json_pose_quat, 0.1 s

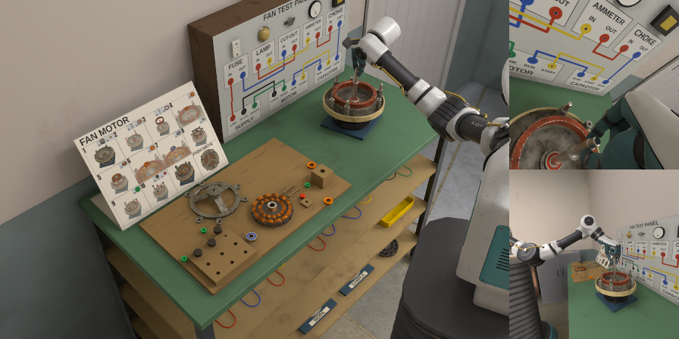R 506 -666 207, 4 -5 -100, 64 -77 6, 2, tips 15 35 124, 16 58 126, 7 45 63, -10 43 56, -22 41 51. Base. Camera 122 766 1098, 36 -65 -67, -89 -45 -4
{"arm": {"position": [0.506, -0.666, 0.207], "rotation": [0.029, 0.940, 0.340, 0.011], "gripper": 0.002, "thumb": [0.015, 0.035, 0.124], "index": [0.016, 0.058, 0.126], "middle": [0.007, 0.045, 0.063], "ring": [-0.010, 0.043, 0.056], "little": [-0.022, 0.041, 0.051]}, "base": [0.000, 0.000, 0.000]}

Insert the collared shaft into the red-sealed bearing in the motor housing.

{"arm": {"position": [0.507, -0.666, 0.208], "rotation": [0.025, 0.940, 0.340, 0.008], "gripper": 0.000, "thumb": [0.016, 0.046, 0.120], "index": [0.018, 0.046, 0.121], "little": [-0.021, 0.040, 0.051]}}
